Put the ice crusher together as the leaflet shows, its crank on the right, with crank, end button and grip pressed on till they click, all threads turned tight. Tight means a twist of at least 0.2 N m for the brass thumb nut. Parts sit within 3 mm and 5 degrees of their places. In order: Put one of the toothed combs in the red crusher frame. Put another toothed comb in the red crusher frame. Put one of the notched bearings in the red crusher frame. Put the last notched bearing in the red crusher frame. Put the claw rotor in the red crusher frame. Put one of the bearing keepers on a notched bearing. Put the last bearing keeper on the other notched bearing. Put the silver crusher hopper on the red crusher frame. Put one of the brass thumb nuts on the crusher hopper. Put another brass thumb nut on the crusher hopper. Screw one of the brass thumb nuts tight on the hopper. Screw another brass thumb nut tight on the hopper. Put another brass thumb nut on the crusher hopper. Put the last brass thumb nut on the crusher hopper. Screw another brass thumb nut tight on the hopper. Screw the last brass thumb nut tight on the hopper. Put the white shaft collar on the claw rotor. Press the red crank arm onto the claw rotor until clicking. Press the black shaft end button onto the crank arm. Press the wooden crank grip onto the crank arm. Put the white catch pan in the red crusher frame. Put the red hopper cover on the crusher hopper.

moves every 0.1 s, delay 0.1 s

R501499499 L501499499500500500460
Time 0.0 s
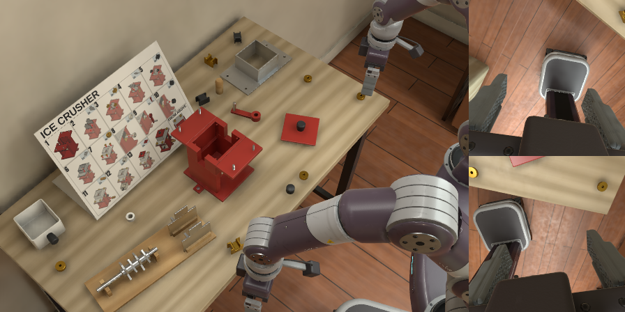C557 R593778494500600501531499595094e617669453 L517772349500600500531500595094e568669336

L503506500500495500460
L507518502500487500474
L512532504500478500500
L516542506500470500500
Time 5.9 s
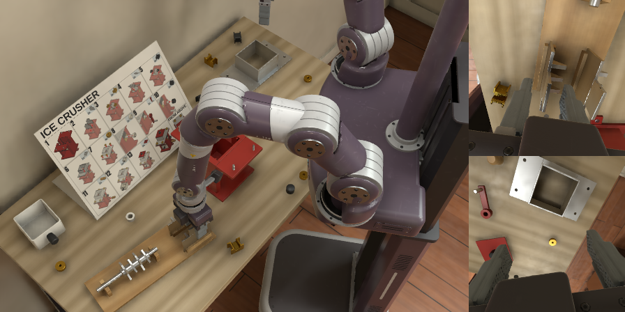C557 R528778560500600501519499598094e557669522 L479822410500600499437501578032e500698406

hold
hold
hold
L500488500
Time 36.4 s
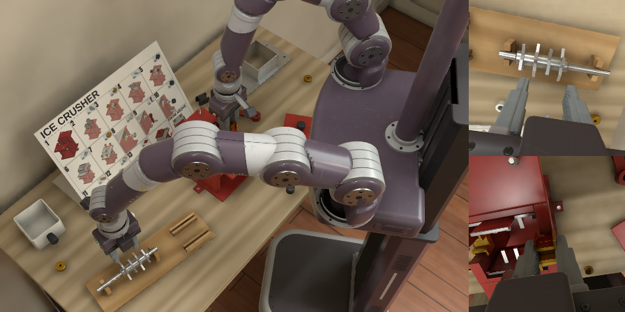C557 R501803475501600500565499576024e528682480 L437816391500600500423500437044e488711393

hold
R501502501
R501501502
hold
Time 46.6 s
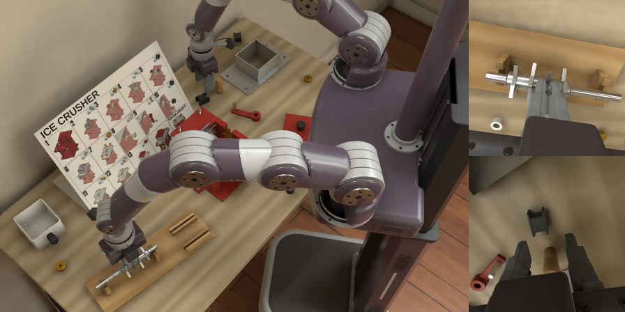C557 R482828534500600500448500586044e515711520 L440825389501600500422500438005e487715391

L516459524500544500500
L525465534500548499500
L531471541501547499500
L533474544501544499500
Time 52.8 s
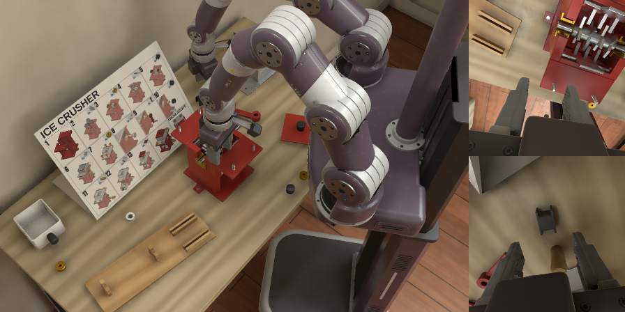C557 R483827532501600499448501586062e515710518 L496787440500600501552499586044e526671421

L517494445499485500500
L517495446499484500500
L516497447499483499500
L513499450499482499500e509496474
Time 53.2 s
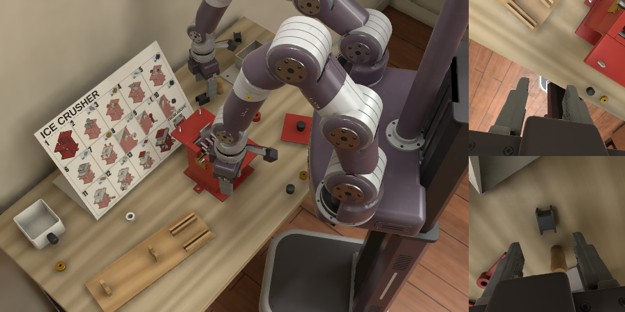C557 R483827532501600499448501586062e515710518 L503784417499600502532499595044e531665408

L509500459498483500500e509500479
L507500468498486500500e506501486
Re499500500 L504500482e502501492
L502500493
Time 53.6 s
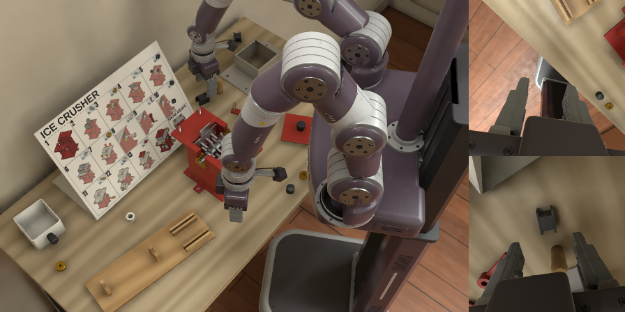C557 R483827532501600499448501586062e515710518 L506784401500600501510499599044e535664398

L501500499499499500500
R501499500
hold
hold
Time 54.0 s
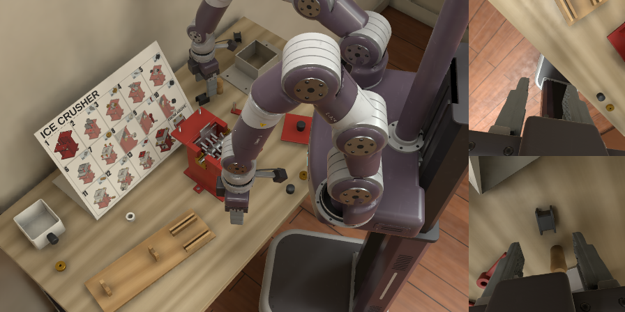C557 R483827532501600499448501586062e515710518 L506785401500600500509500600044e535664398

hold
R500499499
hold
hold
R501499499 L501499499
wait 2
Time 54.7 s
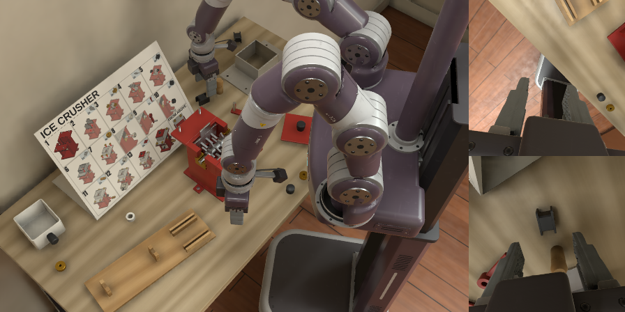C557 R483827531501600499448501586062e515710518 L506785401500600500509500600044e535664398

R498506498500500500484
R495513497
R493518497500499500500
R493520497
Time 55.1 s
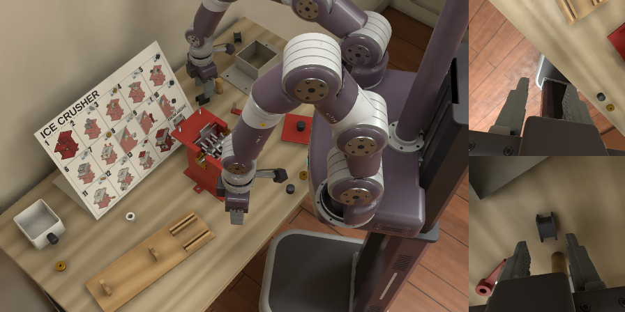C557 R481831531501600499448501586046e514713518 L506784401500600500509500600044e535664398

R496518497
R500513498
R501506500
R501501500
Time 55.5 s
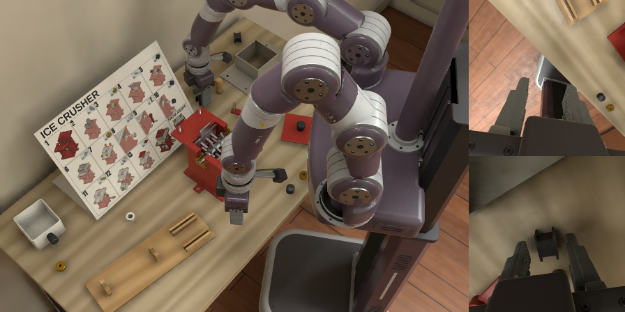C557 R479838530501600499448501585046e511720517 L506785401500600500509500600044e535664398

hold
R501499499500500500460
R501499500500500500460
R501499500500500500472
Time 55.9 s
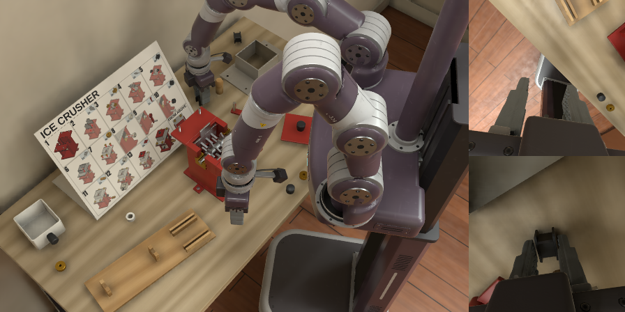C557 R479838530501600499448501585028e511721518 L506785401500600500509500600044e535664398

hold
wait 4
R502489497500497501500
R504477494500494501500
R506465490500489500500
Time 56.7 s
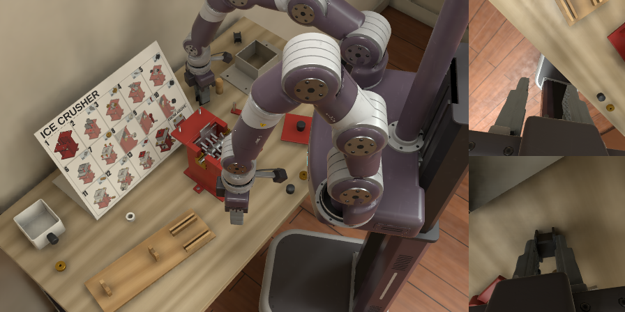C557 R480837530501600499446501584023e512719517 L506785401500600500509500600044e535664398

R510458485500483499500
R512453480500479499500
R513450476499476500500
R513451471499474499500
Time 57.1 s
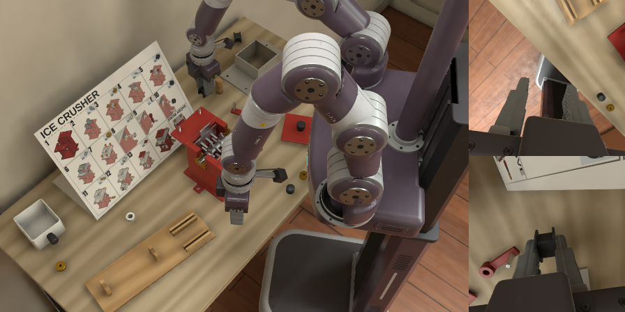C557 R483822525500600500431500573023e516702512 L506785401500600500509500600044e535664398

R512454466499472499500
R511458461499471499500
R509463457499470499500
R507468452499469499500
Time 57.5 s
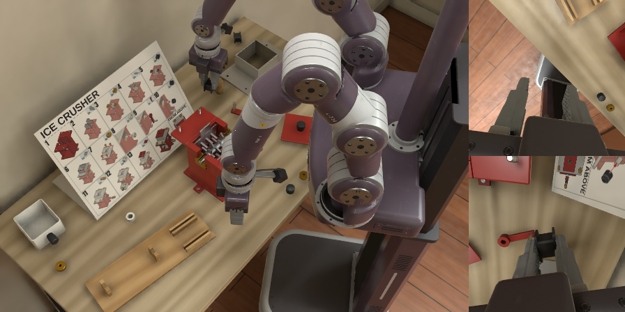C557 R488800510500600500406500535023e525685501 L506785401500600500509500600044e535664398

R504473448499468500500
R500479446499468500500
R497485444499469499500
R495492443499469499500
